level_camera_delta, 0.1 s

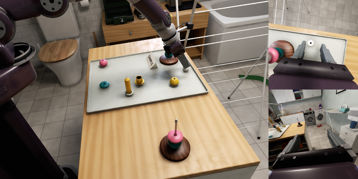R -573 383 83, 100 7 1, 1 -2 -100, 94. L 173 499 745, 45 89 3, 9 -1 -100, 52. Base. Camera 565, -7 65 76, 99 10 0

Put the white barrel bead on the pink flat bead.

R500500500500500500500 L504509505501496499500 B500500500
